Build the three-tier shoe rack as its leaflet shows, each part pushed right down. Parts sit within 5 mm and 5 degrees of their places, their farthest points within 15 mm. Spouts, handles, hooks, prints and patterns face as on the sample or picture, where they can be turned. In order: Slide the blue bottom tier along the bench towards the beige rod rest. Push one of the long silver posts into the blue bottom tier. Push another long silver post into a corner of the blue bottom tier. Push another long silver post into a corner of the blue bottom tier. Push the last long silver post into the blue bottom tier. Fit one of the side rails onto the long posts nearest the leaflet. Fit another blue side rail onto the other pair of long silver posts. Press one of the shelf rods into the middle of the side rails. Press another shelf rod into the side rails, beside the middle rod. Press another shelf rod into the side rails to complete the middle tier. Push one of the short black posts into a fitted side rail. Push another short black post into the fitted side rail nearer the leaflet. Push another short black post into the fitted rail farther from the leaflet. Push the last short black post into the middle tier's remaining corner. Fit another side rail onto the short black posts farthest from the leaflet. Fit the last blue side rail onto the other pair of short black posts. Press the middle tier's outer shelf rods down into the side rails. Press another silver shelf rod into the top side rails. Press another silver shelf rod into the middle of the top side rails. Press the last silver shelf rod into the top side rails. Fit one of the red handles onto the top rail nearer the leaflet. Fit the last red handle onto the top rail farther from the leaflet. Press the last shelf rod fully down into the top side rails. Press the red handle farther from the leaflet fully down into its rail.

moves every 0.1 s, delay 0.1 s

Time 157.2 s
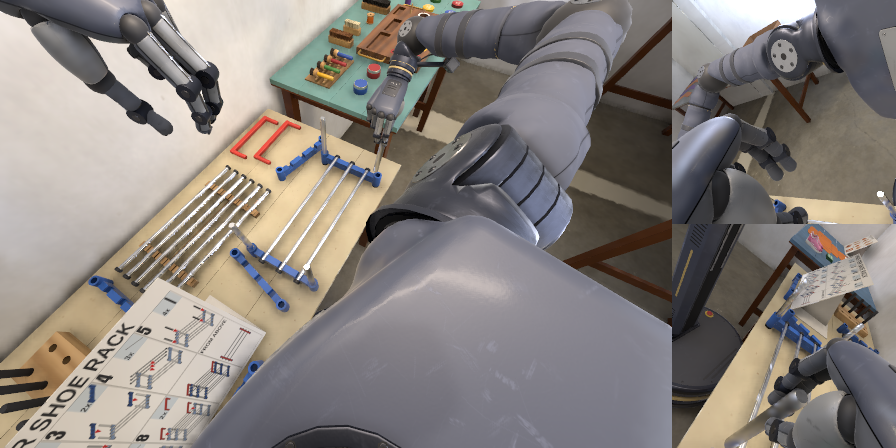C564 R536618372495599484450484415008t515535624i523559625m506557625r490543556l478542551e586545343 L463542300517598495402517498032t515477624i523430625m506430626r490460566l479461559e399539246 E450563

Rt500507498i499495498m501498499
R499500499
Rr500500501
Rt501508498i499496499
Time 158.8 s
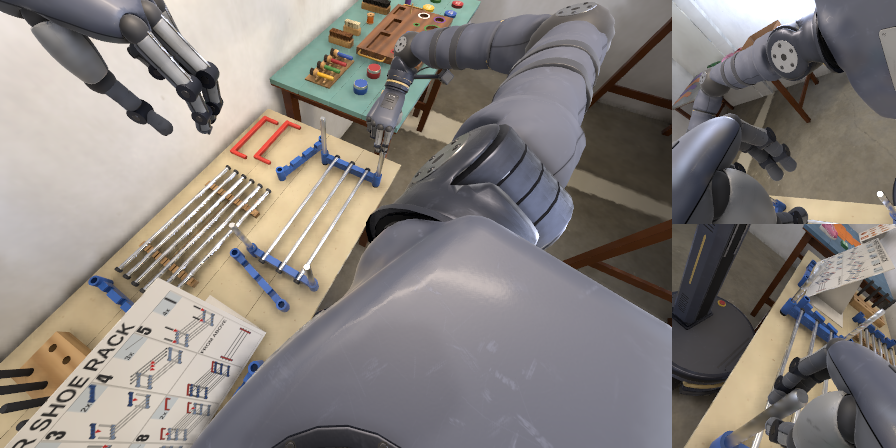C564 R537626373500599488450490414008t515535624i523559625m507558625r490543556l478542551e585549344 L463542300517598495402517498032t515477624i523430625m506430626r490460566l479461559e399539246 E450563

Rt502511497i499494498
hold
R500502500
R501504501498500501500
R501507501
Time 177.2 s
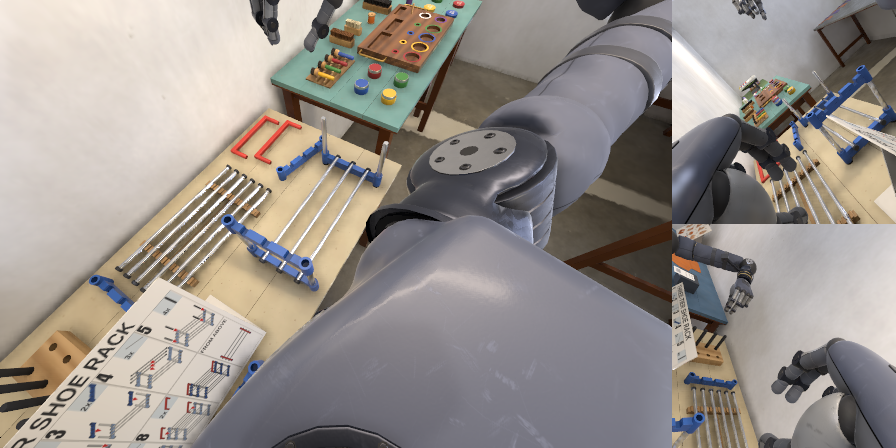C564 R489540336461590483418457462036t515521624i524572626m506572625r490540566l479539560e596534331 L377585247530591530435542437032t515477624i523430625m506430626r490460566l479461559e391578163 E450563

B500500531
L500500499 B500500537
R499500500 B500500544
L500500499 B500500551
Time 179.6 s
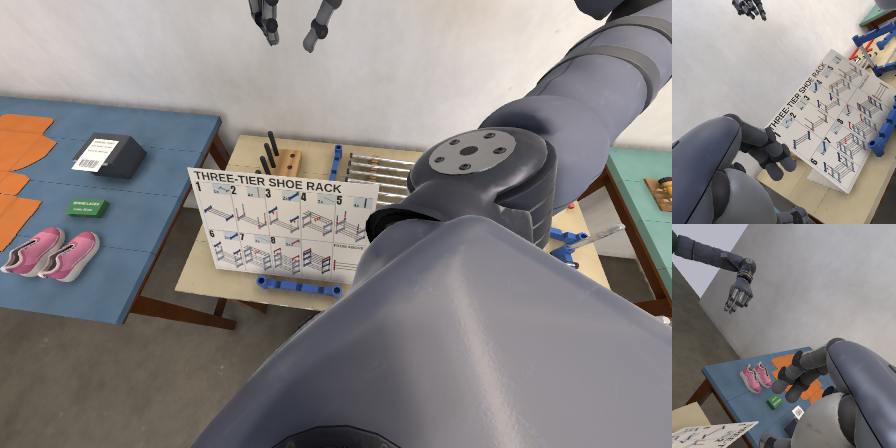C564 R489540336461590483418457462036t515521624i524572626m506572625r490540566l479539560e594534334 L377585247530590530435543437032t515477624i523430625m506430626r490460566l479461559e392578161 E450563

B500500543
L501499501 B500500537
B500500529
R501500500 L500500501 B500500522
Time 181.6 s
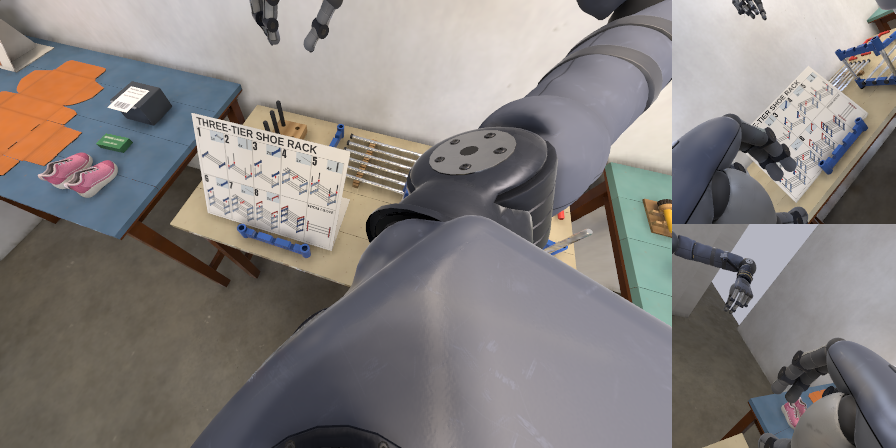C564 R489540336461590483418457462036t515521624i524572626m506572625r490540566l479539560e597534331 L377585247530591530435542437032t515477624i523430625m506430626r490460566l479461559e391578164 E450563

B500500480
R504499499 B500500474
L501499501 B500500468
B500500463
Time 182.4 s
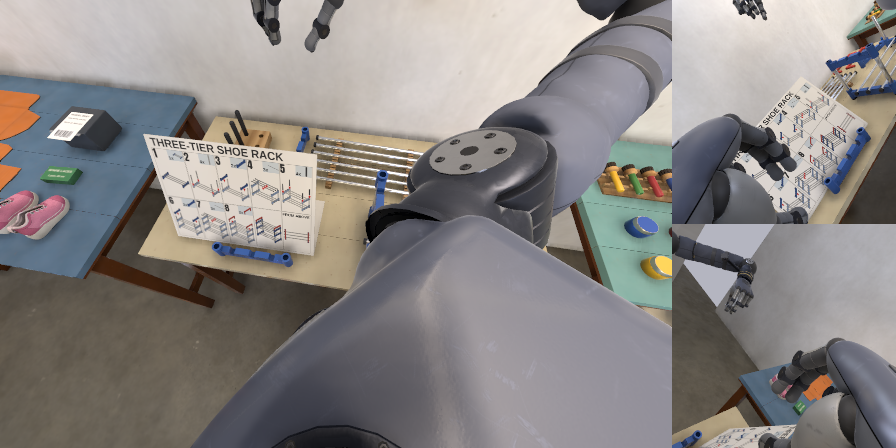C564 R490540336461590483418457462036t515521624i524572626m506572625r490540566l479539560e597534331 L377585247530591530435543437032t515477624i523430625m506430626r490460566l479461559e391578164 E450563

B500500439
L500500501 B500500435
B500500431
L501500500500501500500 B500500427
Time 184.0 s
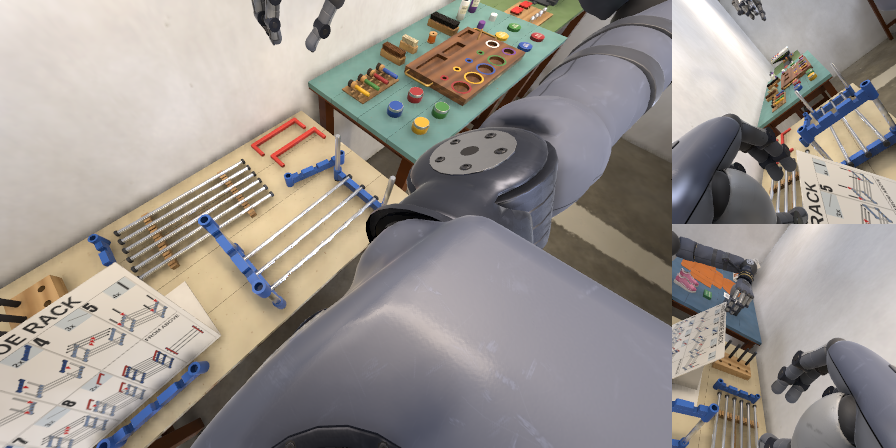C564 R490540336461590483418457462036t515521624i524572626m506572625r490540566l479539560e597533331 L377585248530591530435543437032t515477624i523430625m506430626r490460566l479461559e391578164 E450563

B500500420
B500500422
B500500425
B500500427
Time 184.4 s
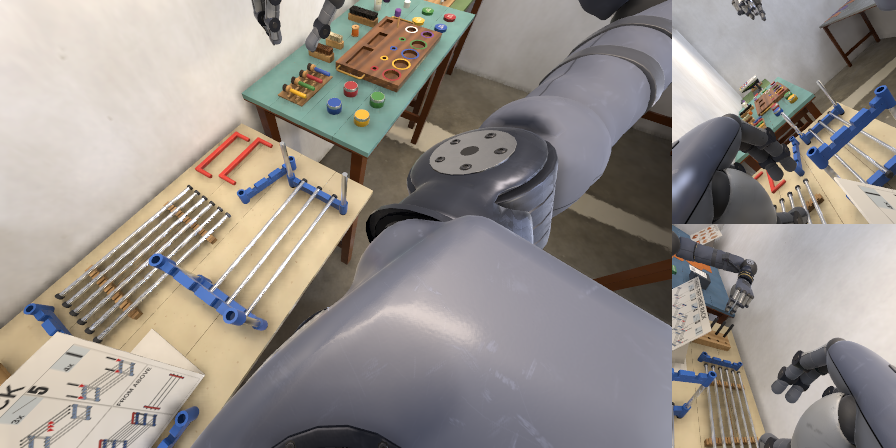C564 R490540336461590483418457462036t515521624i524572626m506572625r490540566l479539560e597533331 L377585248530591530435542437032t515477624i523430625m506430626r490460566l479461559e390578164 E450563

B500500431
B500500435
B500500439
L500500499 B500500443
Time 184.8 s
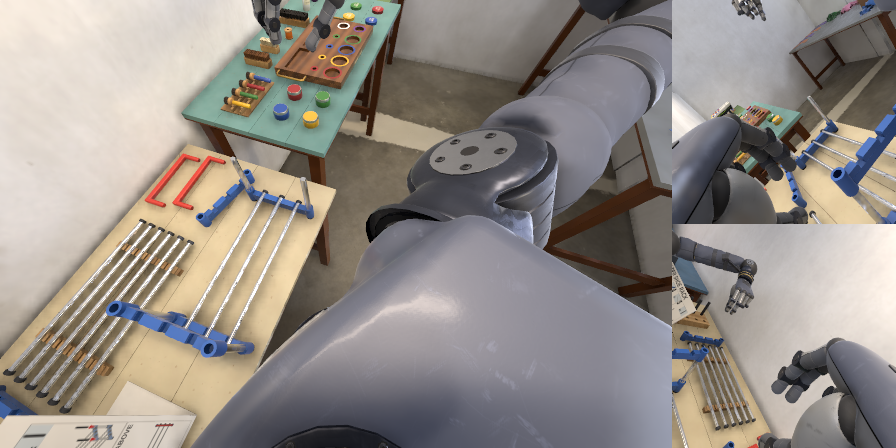C564 R490540336461590483418457462036t515521624i524572626m506572625r490540566l479539560e597533331 L377585248530591530435542437032t515477624i523430625m506430626r490460566l479461559e390578164 E450563

B500500448
B500500453
B500500458
R499500500 L500500499 B500500464
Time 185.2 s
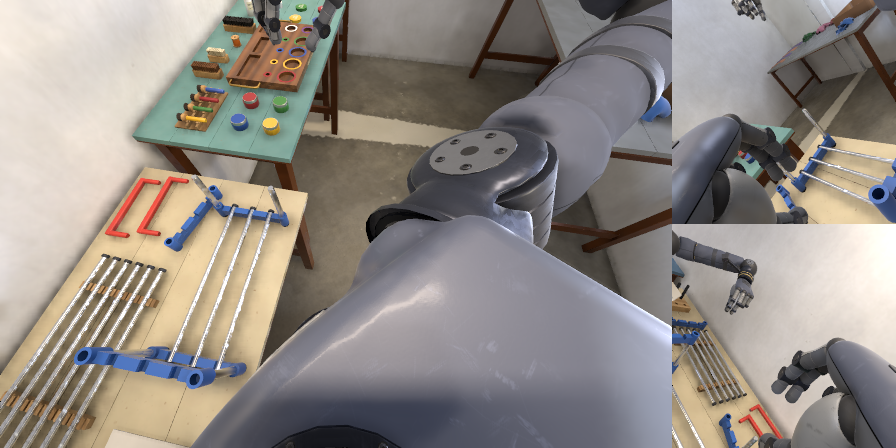C564 R490540336461590483418457462036t515521624i524572626m506572625r490540566l479539560e599533330 L377585247530591530435542437032t515477624i523430625m506430626r490460566l479461559e390578166 E450563

B500500469
L500500499500499500500 B500500475
B500500480
B500500486
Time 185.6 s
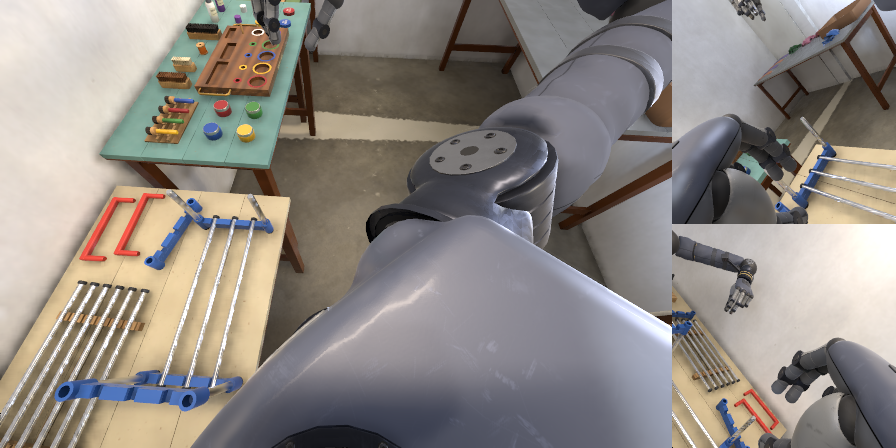C564 R490540336461590483418457462036t515521624i524572626m506572625r490540566l479539560e597534331 L377585247530591530435542437032t515477624i523430625m506430626r490460566l479461559e391578164 E450563

R499500499 L499500499 B500500492
hold
hold
hold
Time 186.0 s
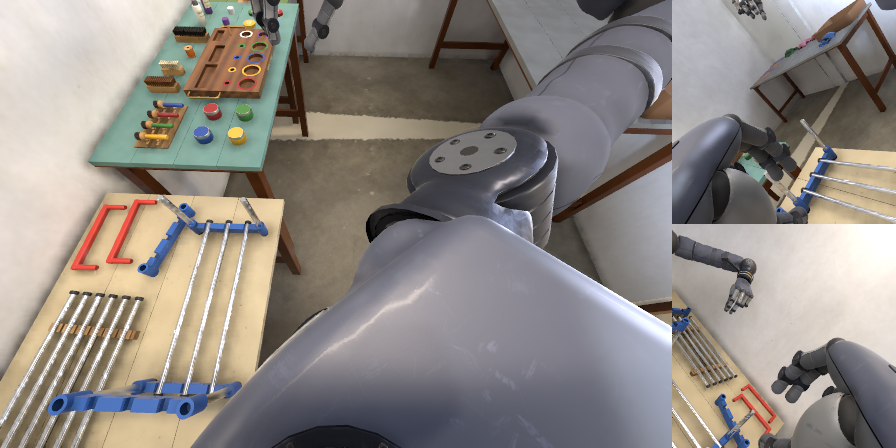C564 R489540336461590483418457462036t515521624i524572626m506572625r490540566l479539560e597534331 L377585247530591530435542437032t515477624i523430625m506430626r490460566l479461559e391578163 E450563

hold
hold
E504500
E521500
E549500
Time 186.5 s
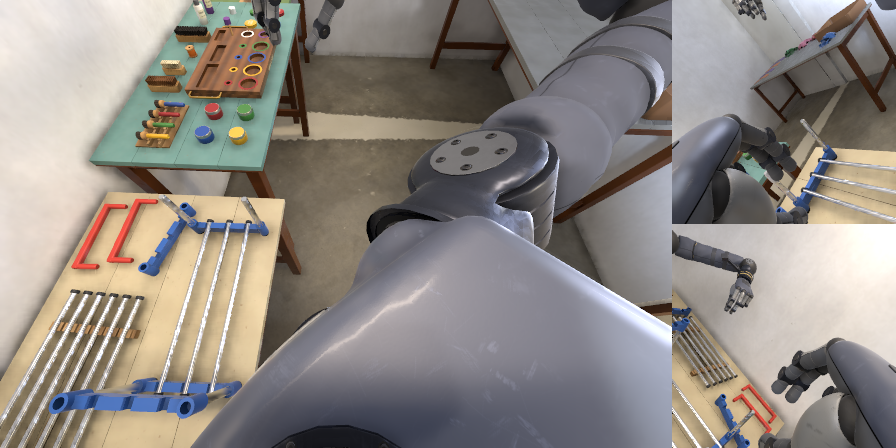C564 R492540336461590484417457464036t515521624i524572626m506572625r490540566l479539560e599534329 L377585250531591529434542438032t515477624i523430625m506430626r490460566l479461559e389578166 E451563

E582500
E613500
E636500
E649500
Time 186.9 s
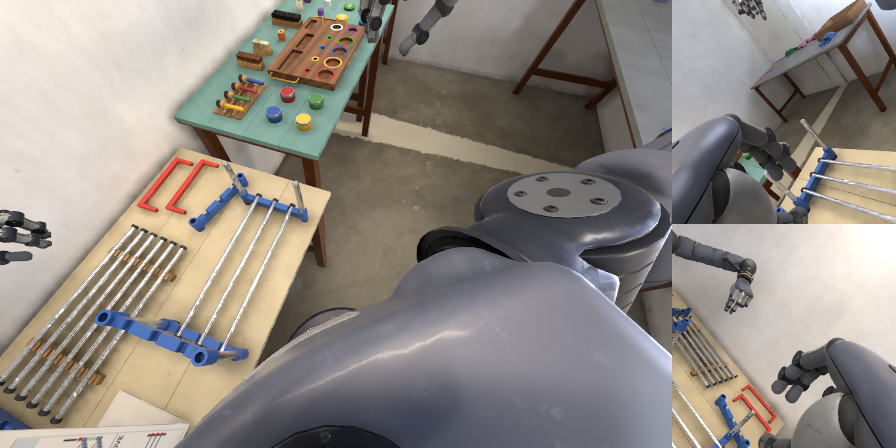C564 R536540331457590501410457502036t515521624i524572626m506572625r490540566l479539560e630534280 L396585300540591514414542471032t515477624i523430625m506430626r490460566l479461559e372578219 E476563

E652500
E644500
E626500
E599500
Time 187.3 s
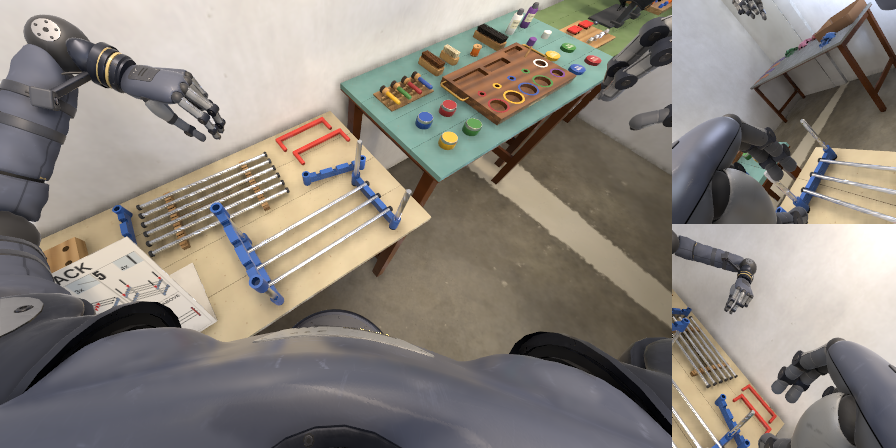C564 R583540298465590524425457550036t515521624i524572626m506572625r490540566l479539560e636534204 L448585346541591490412542522032t515477624i523430625m506430626r490460566l479461559e385578291 E508563

E565500
hold
hold
hold
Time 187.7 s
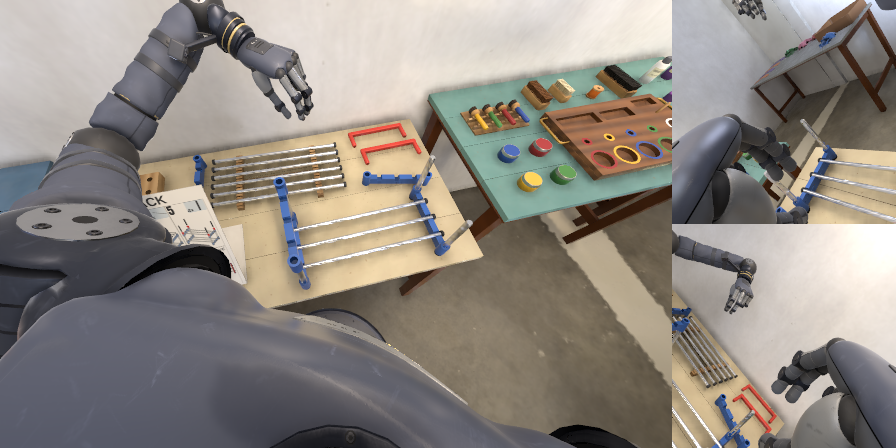C564 R598540272473590533442457569036t515521624i524572626m506572625r490540566l479539560e623534168 L483585357537591479422542545032t515477624i523430625m506430626r490460566l479461559e406578321 E525563

hold
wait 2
L501498500500499500500t500501500i500499500m501499500
L508488502499494501500t500502500i500498500m500498500
L517477504499488503500m500498500
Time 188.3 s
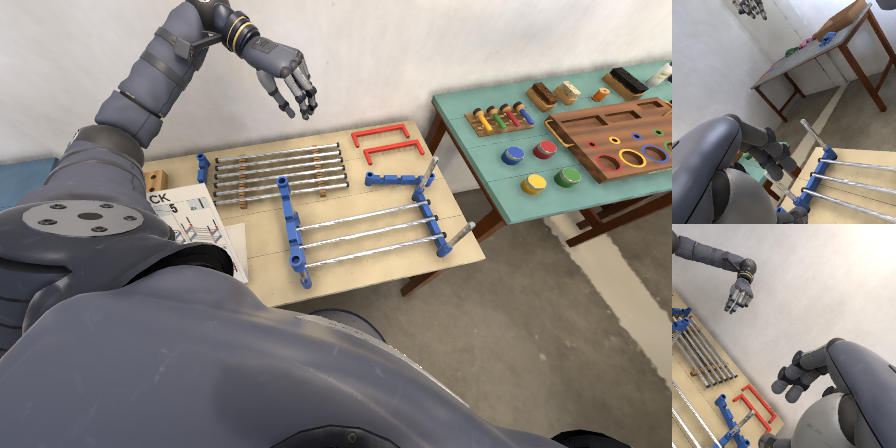C564 R598540271473590533442457570036t515521624i524572626m506572625r490540566l479539560e622534167 L484585357537591479422542546033t515477624i523430625m506430626r490460566l479461559e407578322 E525563

L528476505498482504500
L537482507497478505500
L547490510497476505500
L555496513497474505500
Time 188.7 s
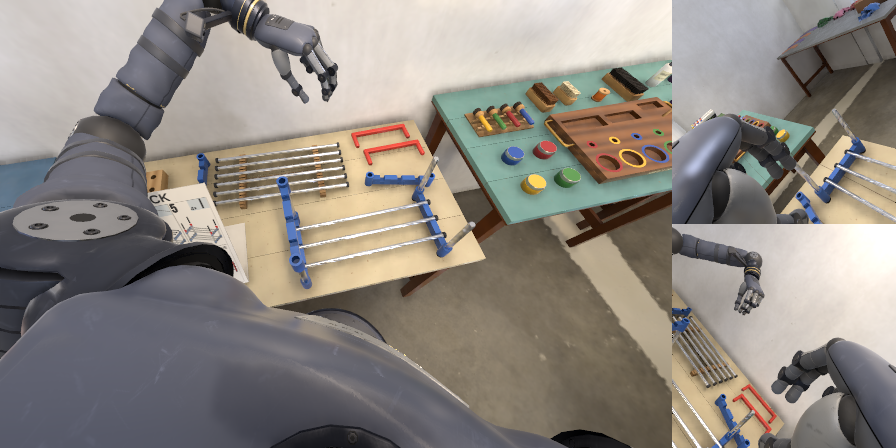C564 R598540271473590533442457570036t515521624i524572626m506572625r490540566l479539560e622534167 L498575360535593486409537519036t514479624i523428625m506428626r490460566l479461559e411575326 E525563

L559502513497473505500
L559506513497472506500
L555515512497472506500
L550524511497473505500
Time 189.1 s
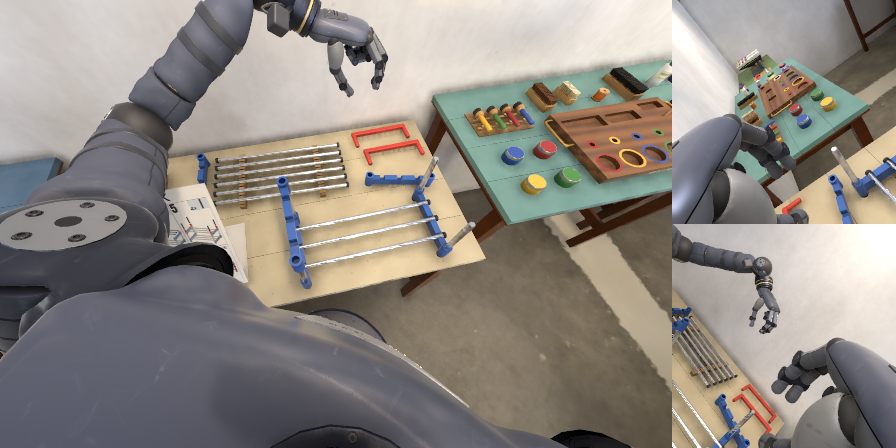C564 R598540271473590533442457570036t515521624i524572626m506572625r490540566l479539560e622534167 L519576365531595493406530485036t514479624i523428625m506428626r490460566l479461559e421574332 E525563

L541531509497473505500
L531535507498472506500
L524543505498472506500
L521551504497473506500
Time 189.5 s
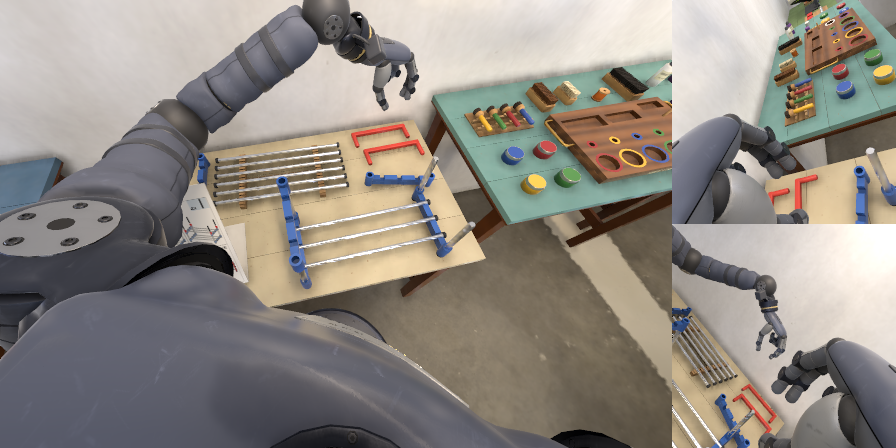C564 R598540271473590533442457570036t515521624i524572626m506572625r490540566l479539560e622534167 L537588369524597500417520447036t514479624i523428625m506428626r490460566l479461559e434577336 E525563

L520558504497473506500
L519561504497473506500
L518561504497472507500
L517561504497472507500e543521488
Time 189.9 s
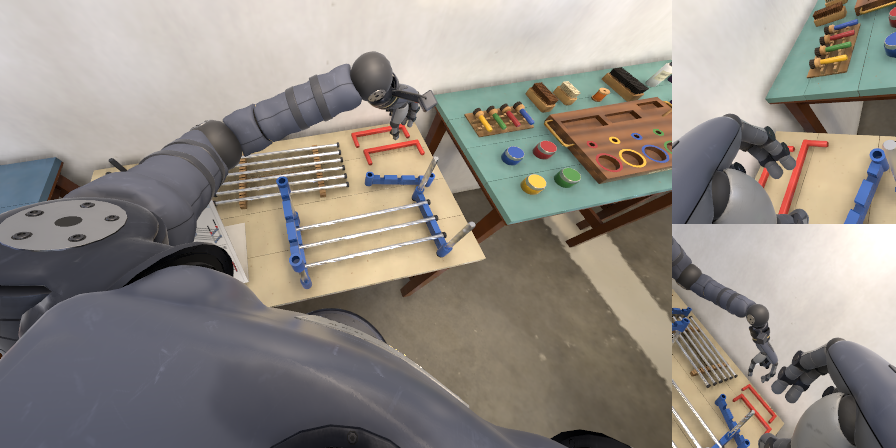C564 R598540271473590533442457570036t515521624i524572626m506572625r490540566l479539560e622534167 L547615372514599503447510415036t514479624i523428625m506428626r490460566l479461559e452590332 E525563

L518562504497473507500e546518486
L517560504497474506500e549515483
L514551502497476506500e546510483
L510542502498481505500
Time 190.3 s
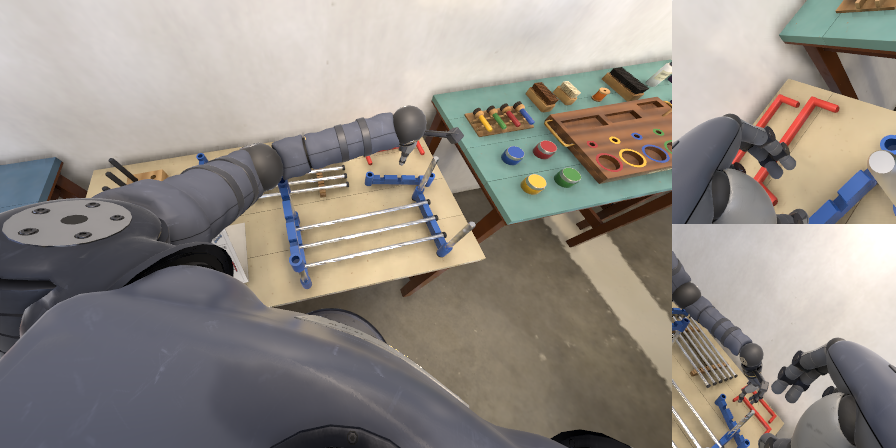C564 R598540271473590533442457570036t515521624i524572626m506572625r490540566l479539560e622534167 L554640373504600501484501401036t514479624i523428625m506428626r490460566l479461559e472596325 E525563

L506534501499489503500
L502528500
L500516500
hold
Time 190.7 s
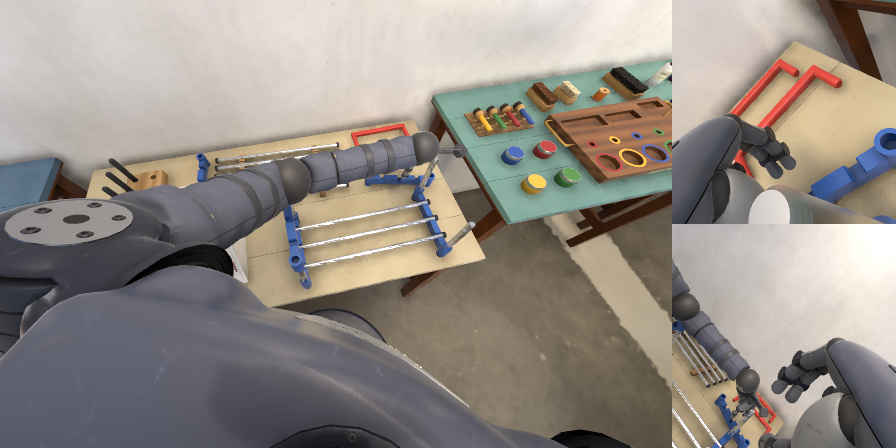C564 R598540271473590533442457570036t515521624i524572626m506572625r490540566l479539560e622534167 L556654374500600499497499400036t514479624i523428625m506428626r490460566l479461559e479598321 E525563

hold
hold
L499511500
L499520500501500501500
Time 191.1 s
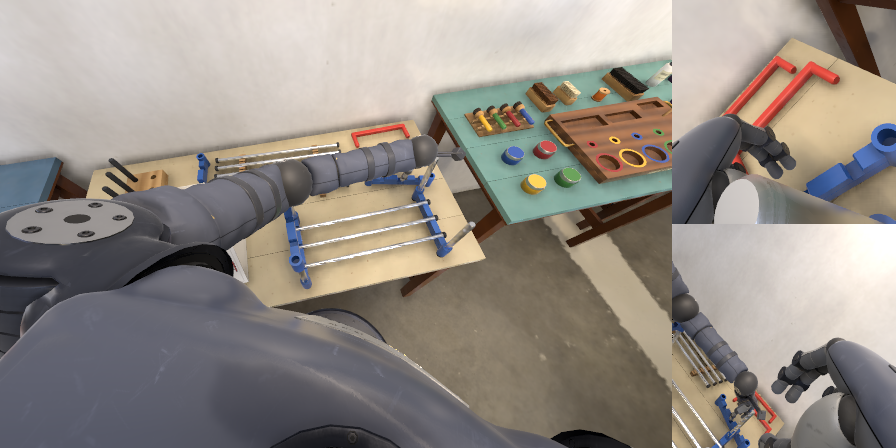C564 R598540271473590533442457570036t515521624i524572626m506572625r490540566l479539560e622534167 L556654374500600500497500400036t514479624i523428625m506428626r490460566l479461559e479598321 E525563

L500522499
L501517499
L500515500
L499512500
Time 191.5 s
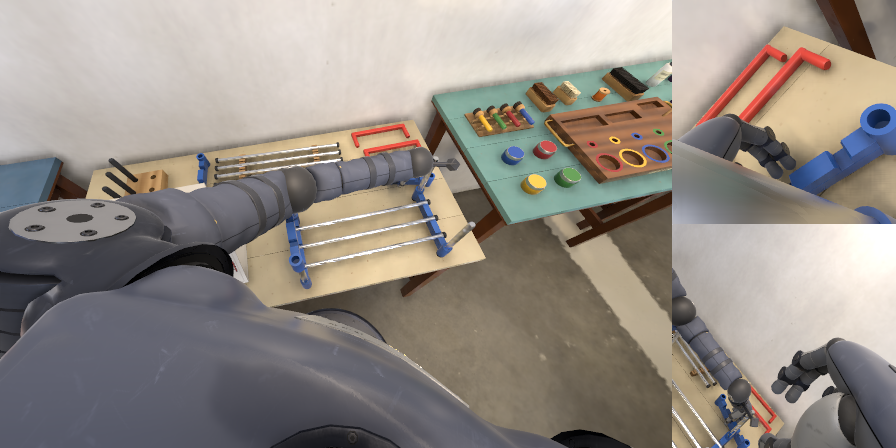C564 R598540271473590533442457570036t515521624i524572626m506572625r490540566l479539560e622534167 L556663374499600501497500400036t514479624i523428625m506428626r490460566l479461559e481600319 E525563

L499507500
L500502500
hold
hold
hold
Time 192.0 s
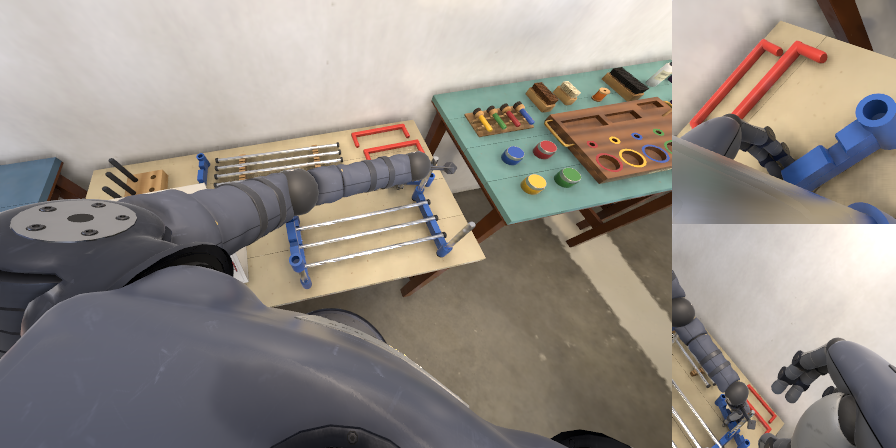C564 R598540271473590533442457570036t515521624i524572626m506572625r490540566l479539560e622534167 L556666374499600501497500400036t514479624i523428625m506428626r490460566l479461559e482600318 E525563

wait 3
Lt501495500i500505500m500506500
hold
Lt500495500i500505500m500506500
Lt500496500i500505500m500506500
Lt500496500i500505500m500506500
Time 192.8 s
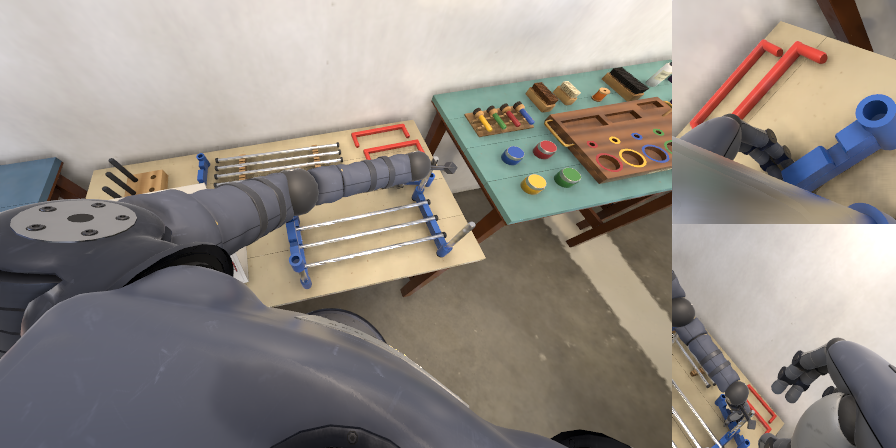C564 R598540271473590533442457570036t515521624i524572626m506572625r490540566l479539560e622534167 L556666374499600501497501400025t515474624i523433625m506434626r490460566l479461559e482600318 E525563

Lt500496500i500505500m500506500
Lt500496500i500506500m500506500
L501500500t500496500i500506500m500501499
Lt500501500i500506500
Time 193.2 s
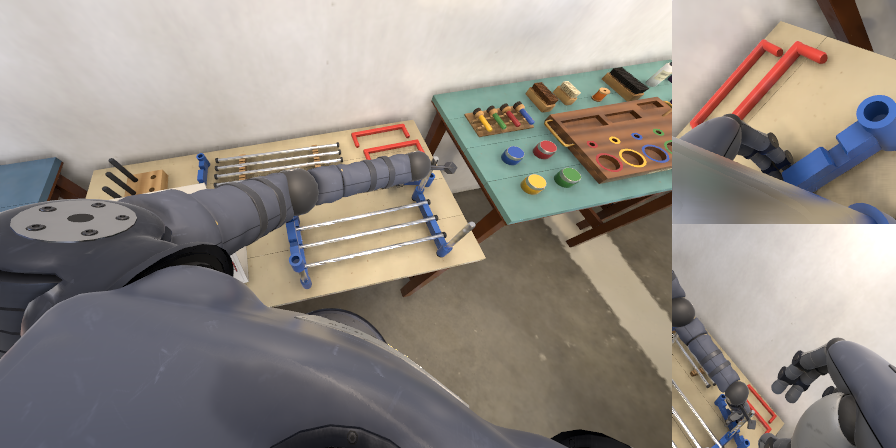C564 R598540271473590533442457570036t515521624i524572626m506572625r490540566l479539560e622534167 L556666374499600501497501400016t515470625i524439626m506440626r490460566l479461559e482600318 E525563

L500500500t500493498i500503499m500505498
Lt502482494i498507496m500510496r500499498l500500498
Lt503472490i498511495m499513495r500500497
Lt503470489i498513495m499514494r500500497l501500497
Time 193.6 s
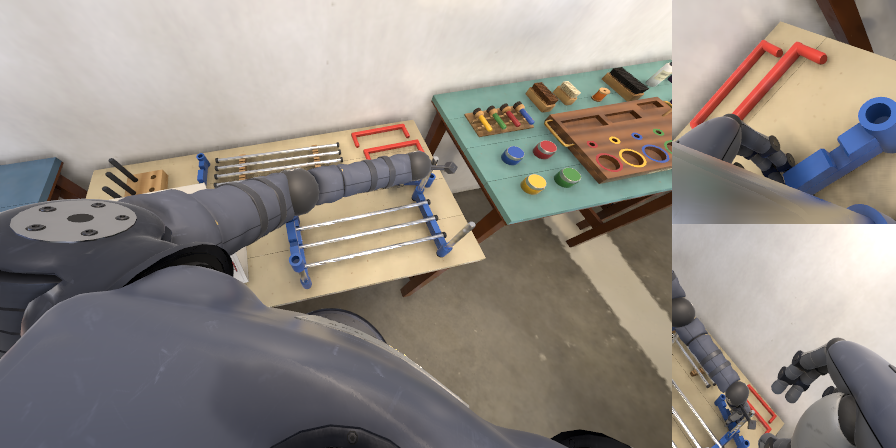C564 R598540271473590533442457570036t515521624i524572626m506572625r490540566l479539560e622534167 L556666374499600501497500400014t515470624i524441625m506442625r490460565l479461559e483600318 E525563

Lt503472489i498513495r500500497
Lr500500497l501499498
Lm499514493r500500497l500500498
Lr500500497l500500498
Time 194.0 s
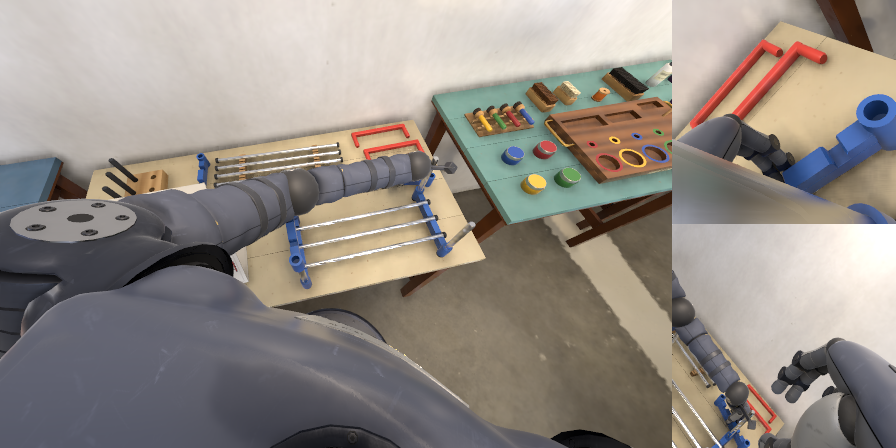C564 R598540271473590533442457570036t515521624i524572626m506572625r490540566l479539560e622534167 L556666374499600501497501400012t516469624i524441625m506442625r490460561l479460555e483600318 E525563

R500505506500499500500
R501513516500497500500 Lr500499497l500499498
R503522527499494499500
R504531536499492499500
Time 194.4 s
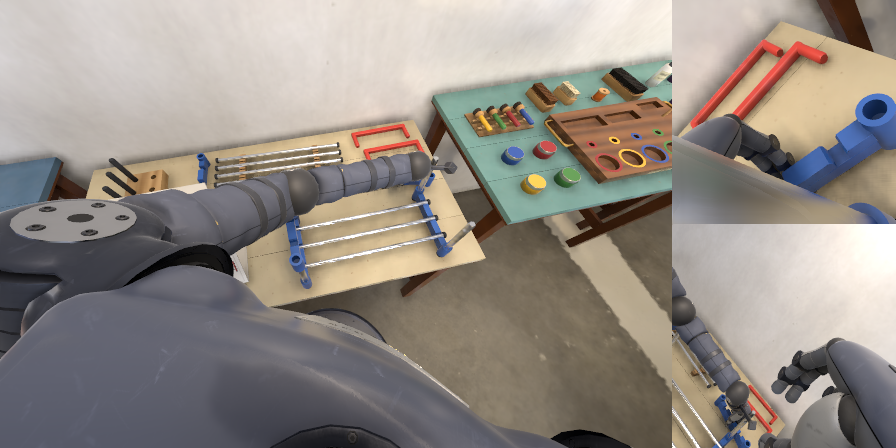C564 R599543275473590533441457568036t515521624i524572626m506572625r490540566l479539560e625536171 L556665374499600501497501400012t516469624i524441625m506442625r490460558l479460553e483600318 E525563

R505535542499492499500 Lr499499499l500499499
R504536543499491498500
R503536543500491498500
R502536544500491498500e502531554 Lr500498499l500499499
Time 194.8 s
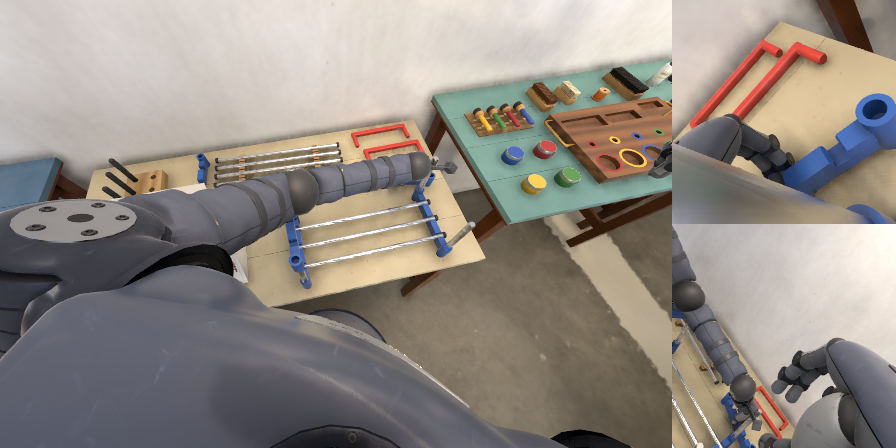C564 R601557291470591527432460561036t515521624i524572626m506572625r490540566l479539560e635556195 L556666374499600501497501400012t516469624i524441625m506442625r490458557l478459552e482600317 E525563

R502536544499491498500e498525552
R503536544499491498500e494522551
R504537544499491499500e490519550
R504537543499491499500
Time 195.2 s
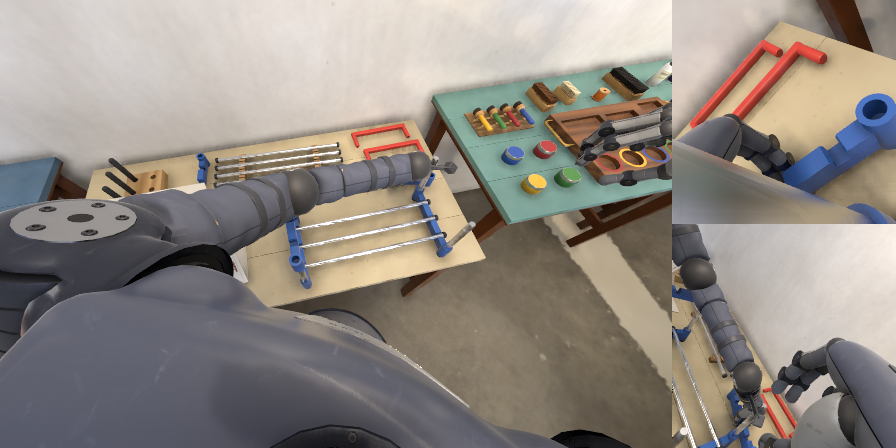C564 R602575313468592521422462550036t515521624i524572626m506572625r490540566l479539560e633571224 L556666374499600501497501400012t516469624i524441625m506442625r490457556l478458551e483600317 E525563

R503536543500491498500
R503536543500491498500
R504535543500492498500
R504534542499492498500
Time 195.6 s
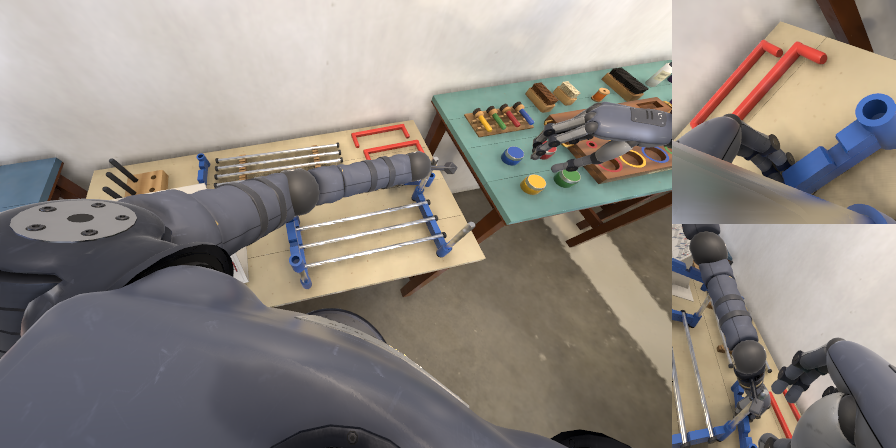C564 R604590329467593516416463540036t515521624i524572626m506572625r490540566l479539560e627575241 L556666374499600501497501400012t516469624i524441625m506442625r490457556l478458551e483600317 E525563

R503530536499493498500
R502523528500495499500
R502514517500497499500 L500492499
R502506507 L500479499
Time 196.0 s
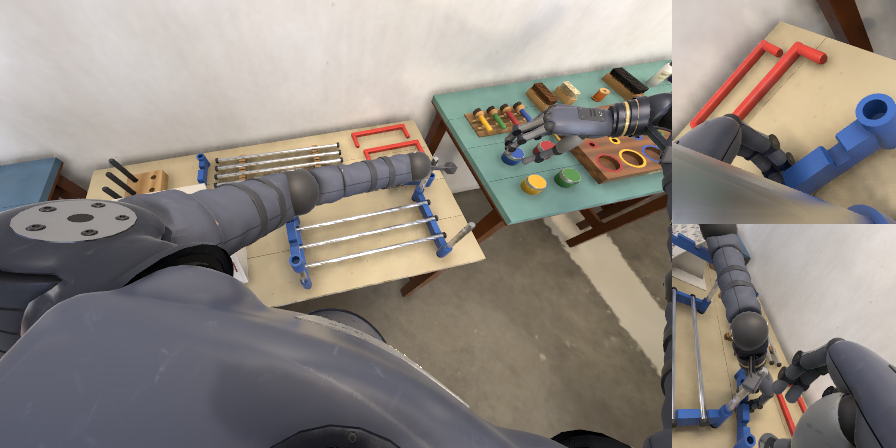C564 R605604345467594511411465530036t515521624i524572626m506572625r490540566l479539560e614570265 L556666374499600500497500400012t516469624i524441625m506442625r490457556l478458551e482600317 E525563

L498467501e489493512
L494459504e486490515
L490452507e484488516
L487445509e483486517
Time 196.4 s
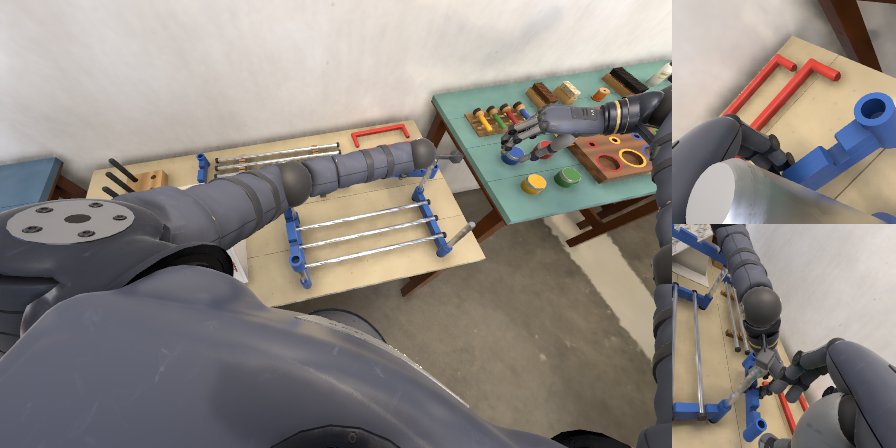C564 R605604346467594510411466530036t515521624i524572626m506572625r490540566l479539560e614570266 L555653375499600501497501400012t516469624i524441625m506442625r490457556l478458551e478598322 E525563

L485441510e484482518
L484439510
L489441505500501500500
L496446495500505500500
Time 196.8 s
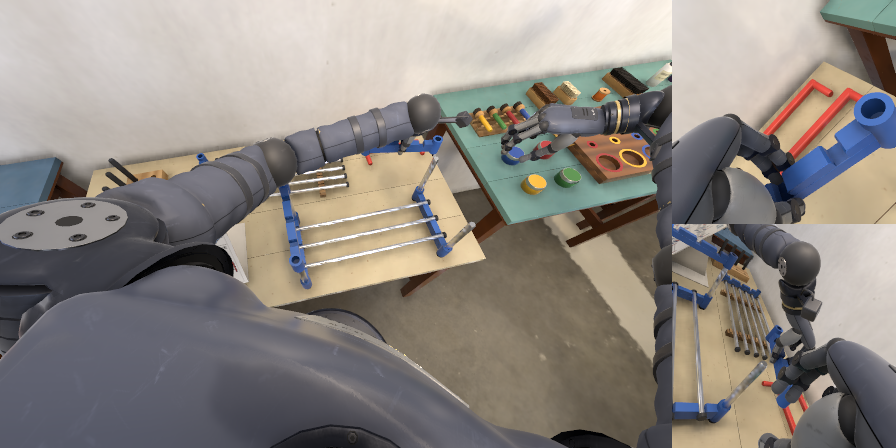C564 R606604346467594511411466530036t515521624i524572626m506572625r490540566l479539560e614570266 L548625379500600501497501400012t516469624i524441625m506442625r490457556l478458551e471589331 E525563

L503458485499512500500
L509475480499521500500
L514489476500526501500e490496504
L518496471500528500500t502473489m499515492
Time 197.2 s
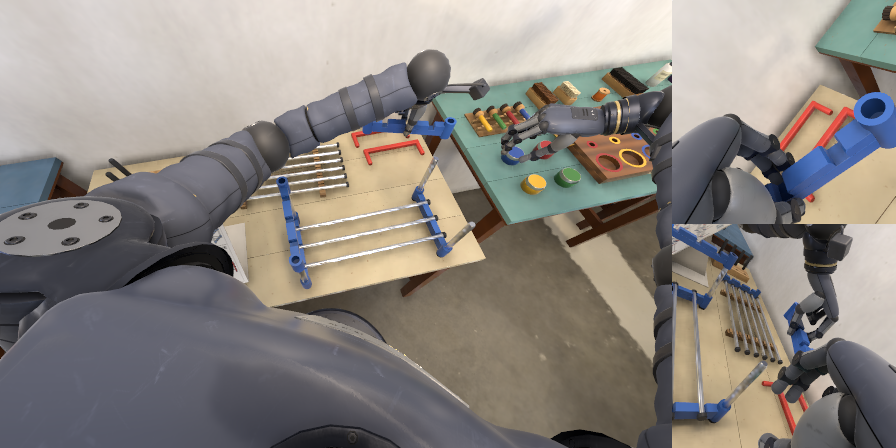C564 R606604346467594511411466530036t515521624i524572626m506572625r490540566l479539560e614570266 L550610374500600500479500402012t516469624i524441625m506442625r490457556l478458551e468586333 E525563

L521499467500529500500
L523500464499528500500
L524500464499528500500
L523500464500528500500
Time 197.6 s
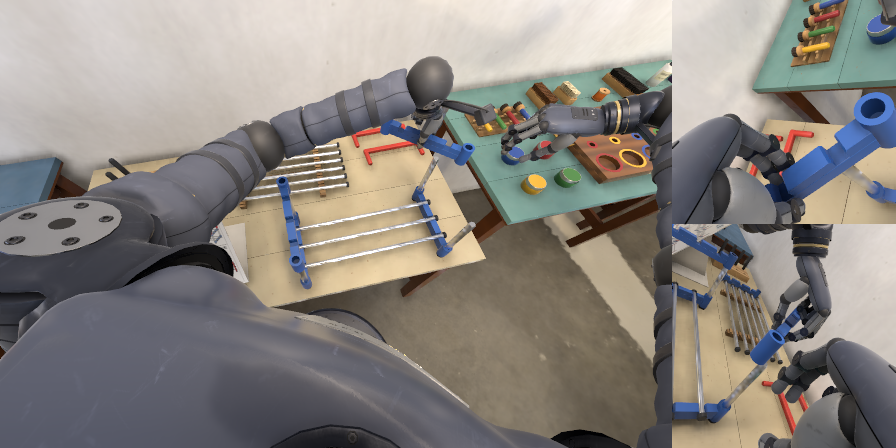C564 R606604346467594511411466530036t515521624i524572626m506572625r490540566l479539560e614570266 L558609360499600501441500420012t515469624i524441625m505442625r490457556l478458551e467586333 E525563

L523500464500528500500
L523500465499528500500
L521500468499527500500
L516501474500526500500
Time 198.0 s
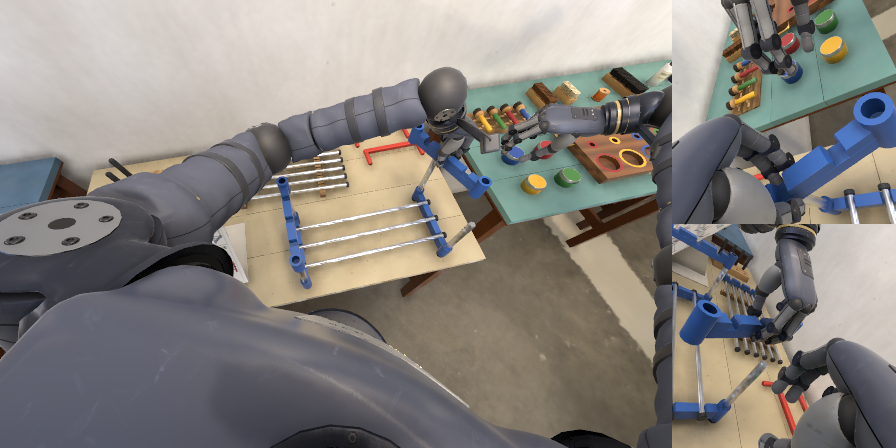C564 R606604346468594511411466530036t515521624i524572626m506572625r490540566l479539560e614570266 L569609344499600501412500452012t515469624i524441625m505442625r490457556l478458551e471586332 E525563

L512506480500519499500
L509514486500509499500
L505515491e502505497
L502508496
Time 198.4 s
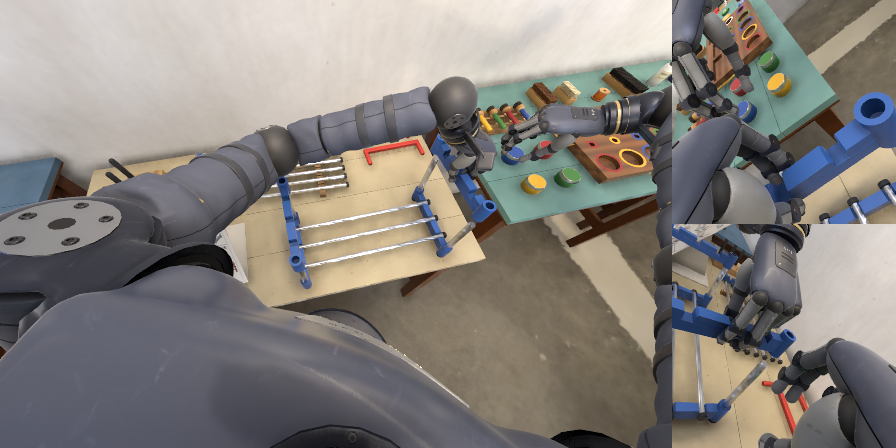C564 R606604346468594511411466530036t515521624i524572626m506572625r490540566l479539560e614570266 L575614334500600501402500478012t516469624i524441625m505442625r490457556l478458551e474587330 E525563

hold
hold
hold
L500502501500503499500
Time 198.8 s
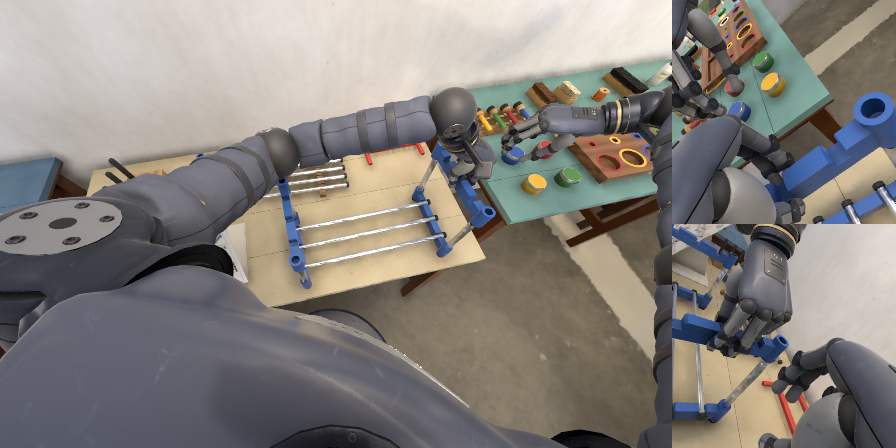C564 R606604346467594511411466530036t515521624i524572626m506572625r490540566l479539560e614570266 L575614334500600501403500478012t515469624i524441625m505442625r490457556l478458551e474587330 E525563

L501504502501505499500
L500503502
hold
hold
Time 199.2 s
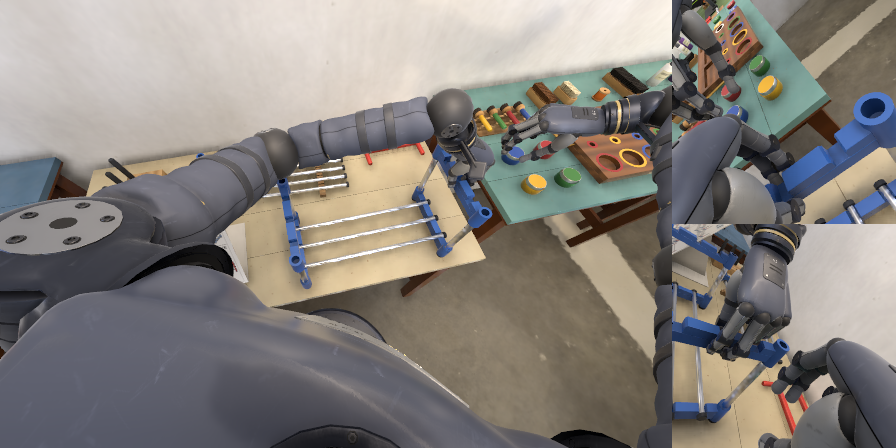C564 R606604346467594511411466530036t515521624i524572626m506572625r490540566l479539560e614570266 L575616334501600502402501482012t515469624i524441625m505442625r490457556l478458551e473588330 E525563

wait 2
L500501500
L501502500
L501502499
L500501499t501473489m500515492
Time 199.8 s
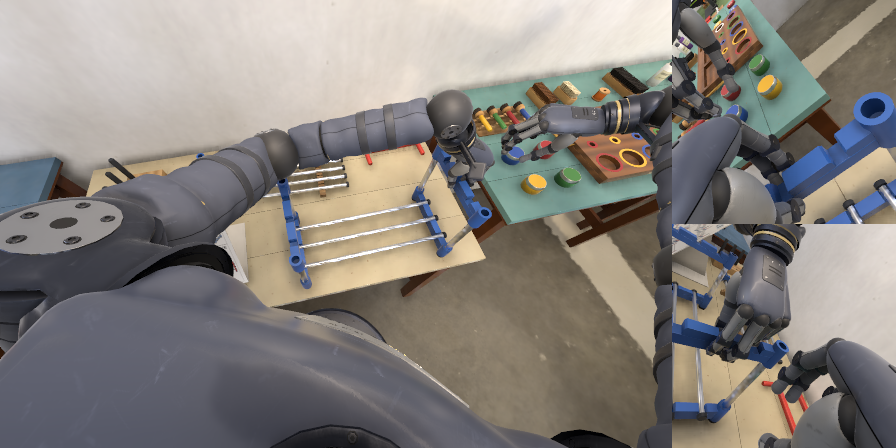C564 R606604346467594511411466530036t515521624i524572626m506572625r490540566l479539560e614570266 L575616334501600502402501482012t515469624i524441625m505442625r490457556l478458551e474588330 E525563

L500502499
L500503500
L499504500
L499504500
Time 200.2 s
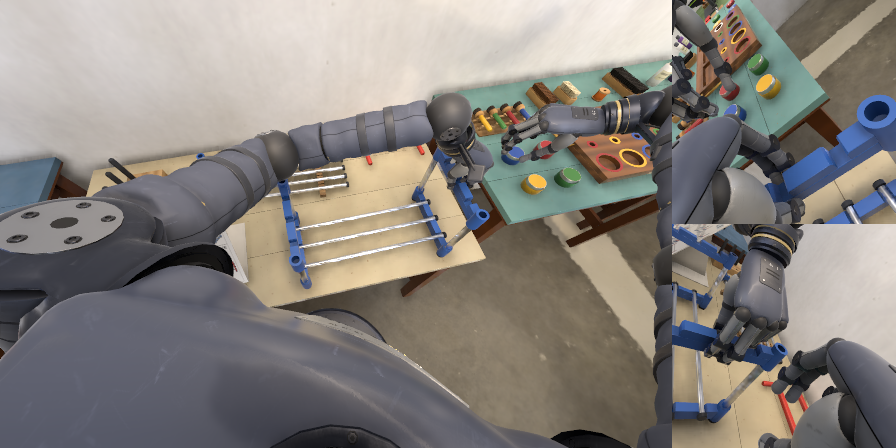C564 R606604346467594511411466530036t515521624i524572626m506572625r490540566l479539560e614570266 L576617334501600502402501482012t515469624i524442625m507442625r490457556l478458551e474588330 E525563

hold
L499503500
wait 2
L500500499
L500498499501500501500
L500497500
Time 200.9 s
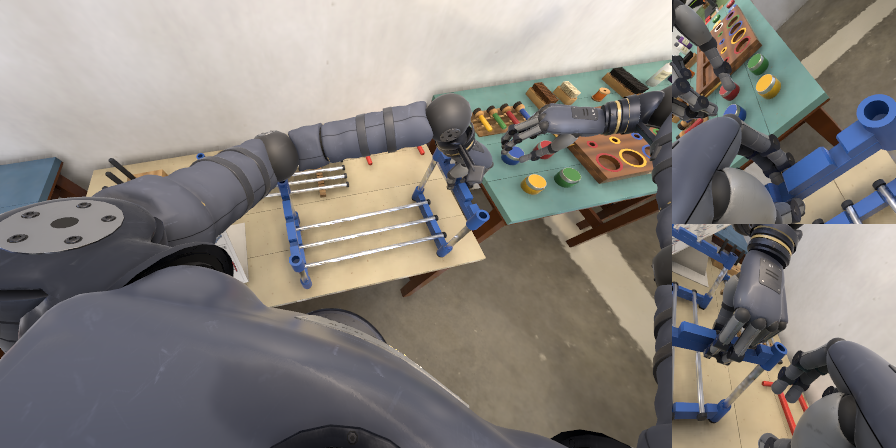C564 R606604346467594511411466530036t515521624i524572626m506572625r490540566l479539560e614570266 L575618334501600502402501482012t515469624i524442625m507442625r490457556l478458551e473589330 E525563

hold
hold
hold
L499500500
L498500501499499500500
